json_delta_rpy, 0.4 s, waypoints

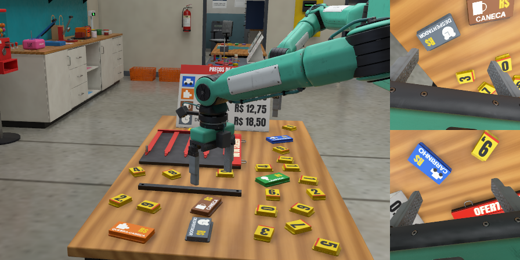R 382 -366 1005, 0 -1 -100, 27 96 -1, 110. L 656 310 1004, 0 0 -100, -70 -72 0, 110. Base. Camera 691 1306 1403, 1 -96 -28, -100 -1 1

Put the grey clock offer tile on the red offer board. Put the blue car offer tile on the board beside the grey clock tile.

{"right": {"position": {"x": -16.1, "y": -34.1, "z": -48.6}, "rotation": {"roll": 0.2, "pitch": -0.3, "yaw": -31.2}}, "left": {"position": {"x": 14.0, "y": 15.0, "z": -44.7}, "rotation": {"roll": 0.1, "pitch": -0.2, "yaw": 21.5}}}
